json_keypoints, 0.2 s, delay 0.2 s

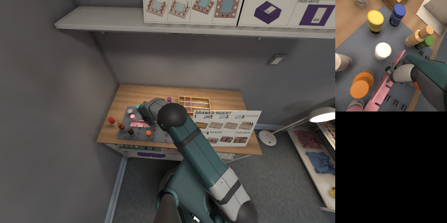R 218 579 45, -25 55 -80, 33 -73 -60, 0, tips 39 73 97, 20 42 117, 6 40 64. Base. Head 35 58. Camera -4 213 850, 43 30 -85, 58 -82 0
{"arm": {"points": [248.0, 513.6, 140.5, 214.7, 586.3, 50.6, 221.3, 571.8, 38.6], "thumb": [39.3, 72.6, 96.9], "index": [20.0, 42.0, 117.2], "middle": [5.8, 40.0, 64.1]}, "base": [0.0, 0.0, 0.000], "head": [0.615, 1.014]}

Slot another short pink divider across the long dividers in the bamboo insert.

{"arm": {"points": [247.8, 513.7, 166.0, 214.4, 586.4, 76.0, 221.1, 571.8, 64.0], "thumb": [35.1, 71.8, 98.2], "index": [20.2, 42.3, 117.4]}}
